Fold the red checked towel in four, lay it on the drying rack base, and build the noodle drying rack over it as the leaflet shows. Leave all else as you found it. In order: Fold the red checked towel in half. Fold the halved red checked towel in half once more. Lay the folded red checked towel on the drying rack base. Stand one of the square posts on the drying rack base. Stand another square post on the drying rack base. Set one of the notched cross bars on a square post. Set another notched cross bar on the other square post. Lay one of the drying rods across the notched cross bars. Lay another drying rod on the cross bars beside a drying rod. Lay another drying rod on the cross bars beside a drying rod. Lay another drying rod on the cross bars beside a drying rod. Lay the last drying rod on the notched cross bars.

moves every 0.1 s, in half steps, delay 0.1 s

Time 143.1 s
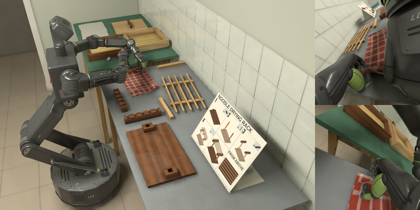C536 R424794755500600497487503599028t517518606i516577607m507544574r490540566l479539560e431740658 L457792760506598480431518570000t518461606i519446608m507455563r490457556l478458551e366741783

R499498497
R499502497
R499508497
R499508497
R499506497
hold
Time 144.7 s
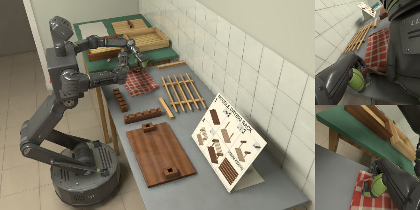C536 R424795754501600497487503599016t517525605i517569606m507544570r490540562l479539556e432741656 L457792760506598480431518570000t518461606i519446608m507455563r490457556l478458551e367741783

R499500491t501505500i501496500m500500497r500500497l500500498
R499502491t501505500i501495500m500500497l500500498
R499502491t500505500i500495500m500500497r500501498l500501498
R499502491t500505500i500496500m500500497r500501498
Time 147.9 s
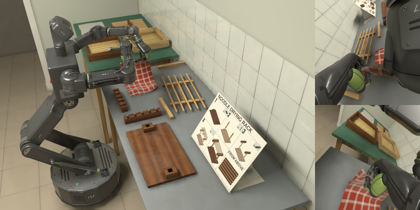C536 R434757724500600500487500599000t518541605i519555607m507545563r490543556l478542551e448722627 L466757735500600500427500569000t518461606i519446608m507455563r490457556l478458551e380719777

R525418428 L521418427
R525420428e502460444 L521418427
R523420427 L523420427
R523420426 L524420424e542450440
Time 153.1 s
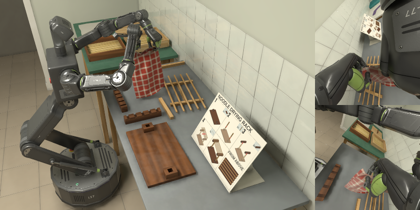C536 R454711665500600500487500599000t518541605i519555607m507545563r490543556l478542551e445706584 L486711676501600500427501569000t518461606i519446608m507455563r490457556l478458551e407691724

hold
hold
hold
hold
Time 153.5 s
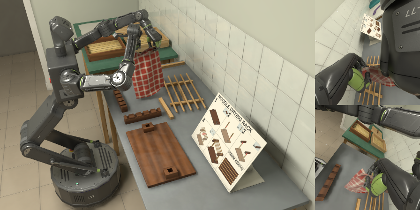C536 R454711665500600500487500599000t518541605i519555607m507545563r490543556l478542551e445706584 L486711676501600500427501569000t518461606i519446608m507455563r490457556l478458551e407691724

R494496513 L492498512
R489496526 L487498525
R482496547 L481498549e491496545
R475496566 L475496566e481498561
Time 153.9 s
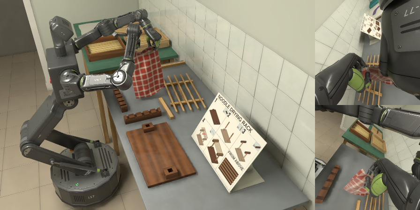C536 R453711669500600500487500599000t518541605i519555607m507545563r490543556l478542551e446705586 L485711680501600500428501569000t518461606i519446608m507455563r490457556l478458551e407691727

R467496584 L467496584e476502576
R463494595 L463496595499500502500
R462496599 L461496601
R462496599 L462496599
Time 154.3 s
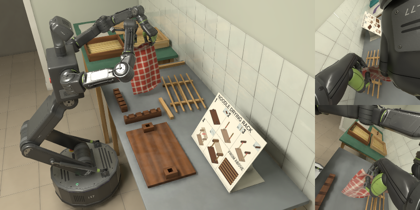C536 R447710687500600499487501599000t518541605i519555607m507545563r490543556l478542551e447702599 L479711698500600500427500569000t518461606i519446608m507455563r490457556l478458551e401691744

R462494599503502499500e492476580 L462498597
R464494598 L465498596
R464498591 L464498593e461508552
R466500586 L466498588e461506546
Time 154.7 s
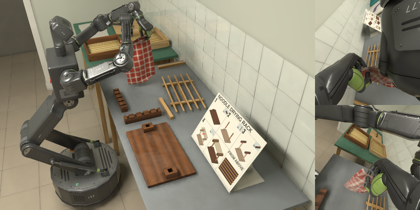C536 R439709709500600500488500599000t518541605i519555607m507545563r490543556l478542551e446697617 L471711720500600499427500569000t518461606i519446608m507455563r490457556l478458551e393695759

R472500577 L470500576
R472502569 L475502567
R479508556 L479508556
R483512543 L483512543
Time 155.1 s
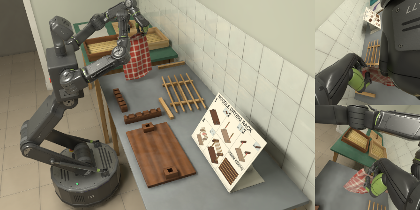C536 R433710726500600499488501599000t518541605i519555607m507545563r490543556l478542551e441694633 L465712737500600499427500569000t518461606i519446608m507455563r490457556l478458551e386697768

R490520524 L490520524
R494528506 L496528507502500501500
R501534484e515518480 L503534484
R510538463e523522464 L510538465
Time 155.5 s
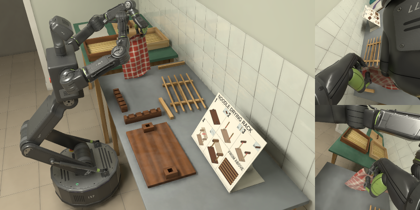C536 R431716731500600500488500599000t518541605i519555607m507545563r490543556l478542551e440697639 L463717741500600500427500569000t518461606i519446608m507455563r490457556l478458551e383700772

R518538449e526526450 L515536450e513510494
R519534439 L519534439e519508488
R521528431 L522528429e524504481
R523526426 L524526424
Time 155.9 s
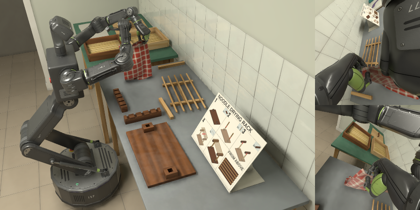C536 R435724720500600500488500599000t518541605i519555607m507545563r490543556l478542551e445701628 L467725731499600500427500569000t518461606i519446608m507455563r490457556l478458551e385703771

R525526422 L525526422
R526528418 L525528420
R525534420 L525534420
R525540420 L525542420
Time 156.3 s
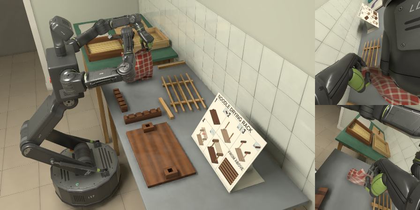C536 R441731703500600500488500599000t518541605i519555607m507545563r490543556l478542551e449708611 L473732714499600500427499569000t518461606i519446608m507455563r490457556l478458551e392704765

R524548424e499534423 L524548424
R525554428 L523554427e532516462
R521562431 L521560431
R520566437 L520566437
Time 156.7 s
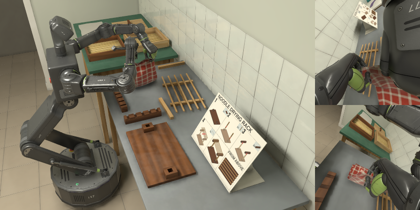C536 R447742687500600500488500599000t518541605i519555607m507545563r490543556l478542551e449716594 L478743698499600500428499569000t518461606i519446608m507455563r490457556l478458551e400708756

R518570441 L520570441
R517568444 L519568443
R515562450 L516562448
R512552458 L512552460e517524468
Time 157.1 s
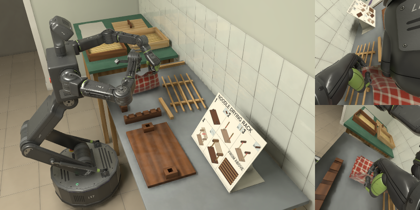C536 R451756676500600500488500599000t518541605i519555607m507545563r490543556l478542551e446726580 L483757686499600500428499569000t518461606i519446608m507455563r490457556l478458551e406714748

R508536471 L507536473e513516475
R504522482 L503520484e508510484
R500508494 L500508494
hold
